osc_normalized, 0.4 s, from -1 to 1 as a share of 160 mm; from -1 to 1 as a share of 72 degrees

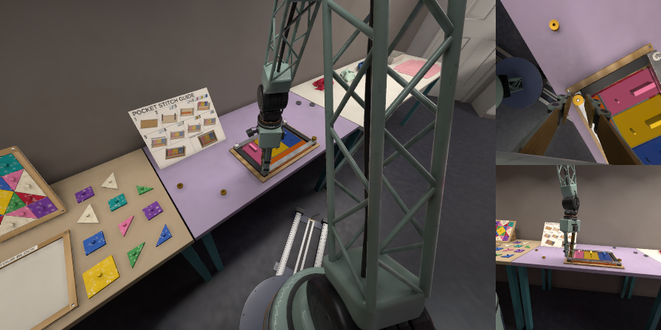R 588 -15 77, -1 0 -100, 98 -21 -1, 34. Base. Head -13 48. Camera 57 192 705, 66 -15 -74, -23 -97 0

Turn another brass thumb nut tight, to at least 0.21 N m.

[-0.003, 0.001, 0.001, 0.000, -0.003, 0.266, 0.78, 0.000, 0.000, 0.000, 0.000, 0.000]
